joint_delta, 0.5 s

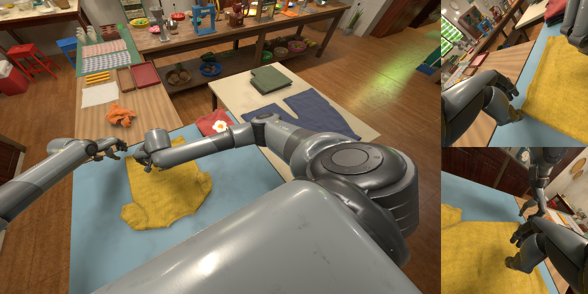R joints 50 28 -75 98 30 -54 43, 519 105 105, 1 -1 -100, 70 72 0, 32, tips 17 23 123, 26 71 125, 6 71 124, -15 72 121. L joints 50 54 -68 79 80 -33 -8, 665 231 73, 0 0 -100, -78 63 0, 31, tips 17 -23 124, 26 -71 125, 6 -71 125, -15 -71 121. Torso joints 706. Base. Camera 113 -33 688, 49 -25 -83, -46 -89 0

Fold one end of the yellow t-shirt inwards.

R534421445460561553390501t500501500i500500500m500499500r500500500 L505468552424670413201499t500499500i500500500m500500500r500500500 B500500500
